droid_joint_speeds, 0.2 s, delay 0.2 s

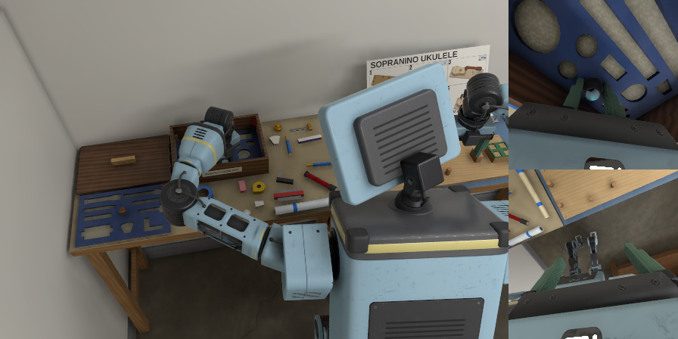R joints -3 136 82 119 -41 98 -104, 322 -174 272, 0 0 -100, 0 -100 0, 110. L joints 134 68 -101 92 -86 90 -120, 521 455 25, 0 0 -100, 60 -80 0, 36. Torso joints 335. Base. Camera -424 351 1183, 62 0 -79, -3 -100 -3

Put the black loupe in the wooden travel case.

[0.00, 0.00, 0.00, 0.00, 0.00, 0.00, 0.00, 0.00, 0.02, 0.00, 0.01, 0.00, 0.01, 0.03, 0.00, 0.54, 0.000, 0.000, 0.000, 0.00]
